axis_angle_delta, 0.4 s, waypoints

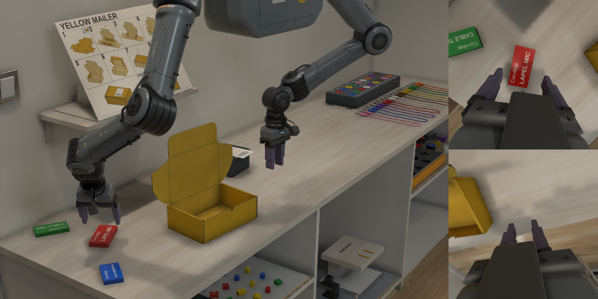R 101 -190 137, 0 1 -100, 1 -100 -1, 35. L 288 353 77, 25 -31 -92, -77 -63 0, 84. Base. Camera -1222 1432 969, 65 -68 -35, -73 -69 -1

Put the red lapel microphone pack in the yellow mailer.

right position: -0.1 -0.1 0.0; rotation: -0.28 0.96 -0.04 0.1
left position: 0.5 0.2 -0.8; rotation: -0.15 -0.36 -0.92 2.3
base: 0.0 0.0 0.0
